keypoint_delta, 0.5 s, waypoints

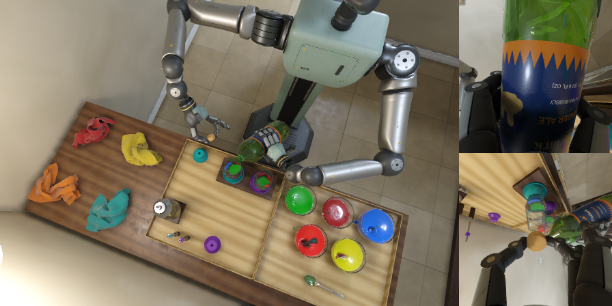R -86 966 333, 48 68 -56, 76 -1 65, 23, tips 0 -19 144, 23 78 145, 0 21 146, -23 78 145. L 132 1059 358, -50 41 76, -2 88 -48, 79, tips 0 56 143, 23 -42 147, 0 -41 147, -23 -39 147. Base. Camera 1232, -1 96 27, 100 1 0

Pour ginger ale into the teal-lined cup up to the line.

R501499501511501509488501490t500535480i500500500m500446459r500500500 L498487501517489518502510494t500453493i500527494m500529493r500527494 B500500500
